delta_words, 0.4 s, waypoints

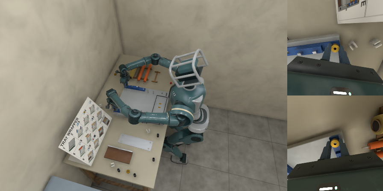R -226 1266 1142, 1 100 -1, 34 1 94, 26. L -302 1264 872, -1 100 0, -81 -1 59, 24. Base. Camera 1334, -4 78 62, 100 5 0

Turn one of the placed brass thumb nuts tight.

R left 2 away 1 cw 52 close 6 L right 1 down 1 away 1 cw 39 tipright 1 close 9 B500500500
